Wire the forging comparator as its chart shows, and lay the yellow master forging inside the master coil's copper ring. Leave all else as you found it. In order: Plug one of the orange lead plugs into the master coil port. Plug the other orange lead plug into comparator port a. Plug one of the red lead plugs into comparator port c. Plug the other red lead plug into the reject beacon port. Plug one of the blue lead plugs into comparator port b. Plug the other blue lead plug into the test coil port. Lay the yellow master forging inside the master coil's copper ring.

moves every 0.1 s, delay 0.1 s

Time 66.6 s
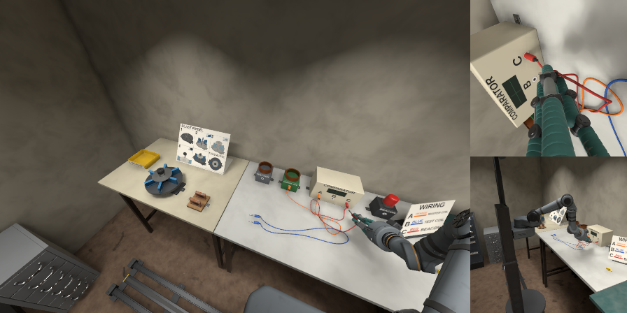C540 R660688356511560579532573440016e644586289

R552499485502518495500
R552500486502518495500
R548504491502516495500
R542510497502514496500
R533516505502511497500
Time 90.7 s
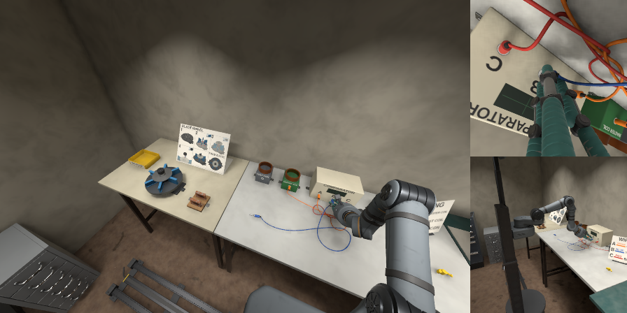C540 R646694383522558578464579451016e626593318

R504498513497501487500
R503498512496500485500
R503499509498500490500
hold
hold
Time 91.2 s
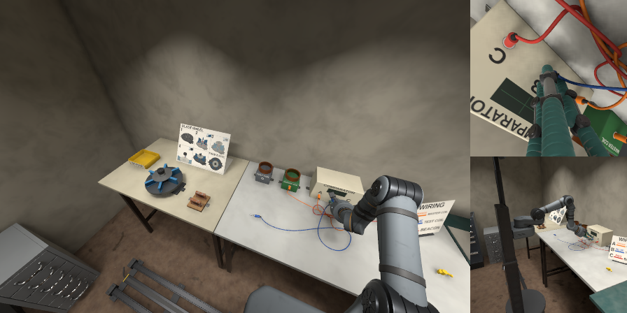C540 R647694385532559574476581446016e620593322

hold
hold
R502498502
R500498499
R500498498
hold
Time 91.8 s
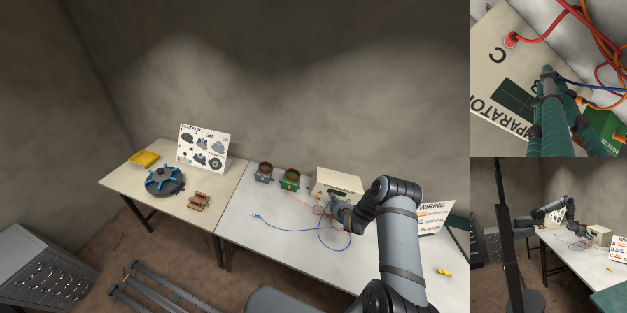C540 R646694385532558575477581446016e619593321

hold
hold
hold
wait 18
R500499498500500500510
hold
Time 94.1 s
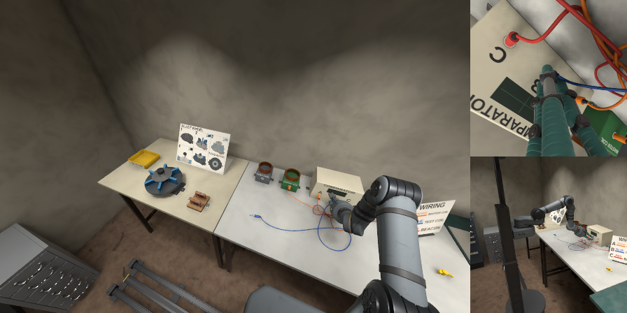C540 R646694385532558575477582447017e619593321

R500499498
hold
R499499499
R496490491500498500500
R491480481501496500500
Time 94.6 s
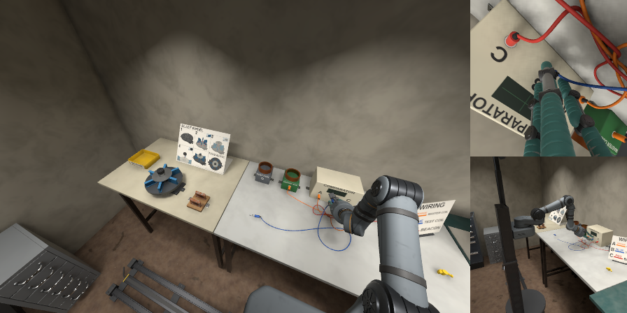C540 R646693384532558575477582447027e619592321

R484476477501491500500
R476478481500485500500
R471487489500481500500
R467495497500480500500
R465499502500480501500
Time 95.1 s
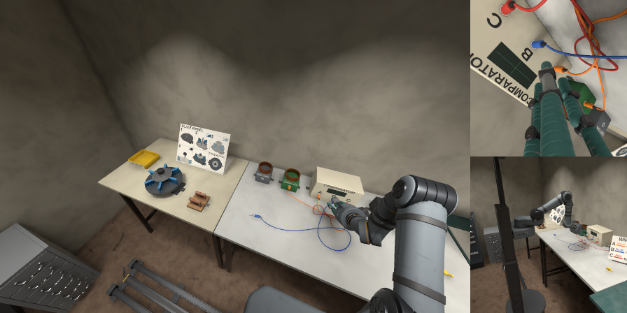C540 R635683375514557581491582443026e622582312

R464501503500480501500
R465501502500481500500
R465501501500481500500
R464501501500480501500
R464502499500480501500
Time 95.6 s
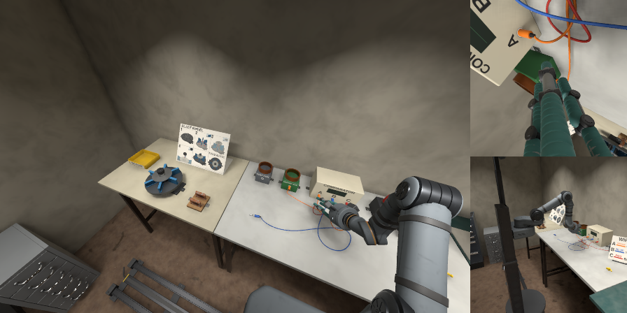C540 R616683376486557581511582444026e624582311

R464502497500480501500
R464501496500481500500
R463501495500481500500
R462501494500481501500
R462502492500481501500
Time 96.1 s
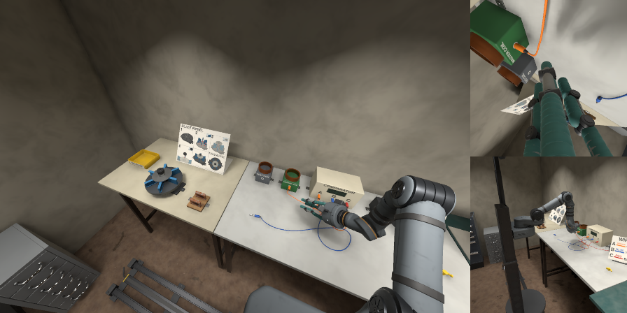C540 R596684374458557570530582451026e623583313

R462501491500481500500
R462501490500481500500
R462502490500481500500
R461504491500481501500e487506512
R460506491500481501500e484508512
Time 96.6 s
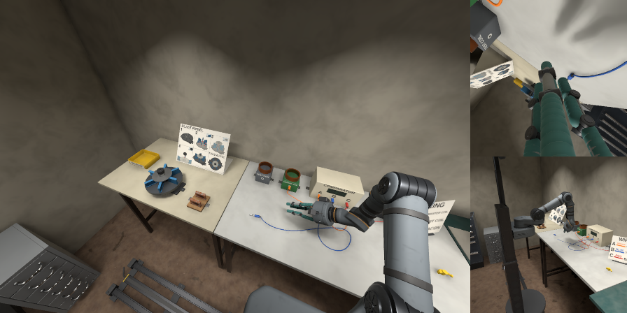C540 R575685369437558552545582464026e618585318

R459509491500481500500
R459513493500481500500
R459516494500482500500
R462518495500484500500
R475512496500490500500
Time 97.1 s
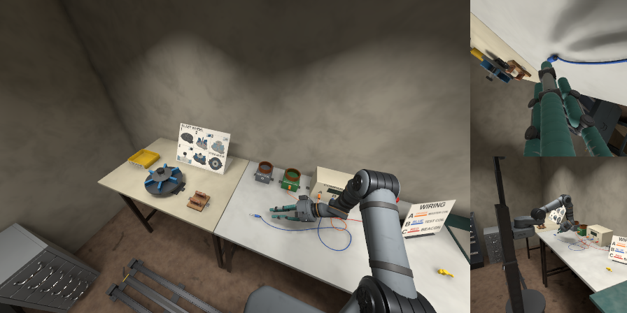C540 R553691365423557527554582482026e608591327

R491504499
hold
R501499500
R499501500500500500503
R490507504500498500500
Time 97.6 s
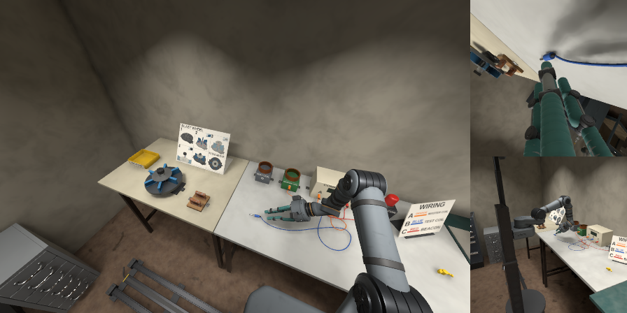C540 R549693364421557522555582485027e604595331

R481513508500496500500
R477517510500495500500
R480517509500496500500
R486515505
R493512502
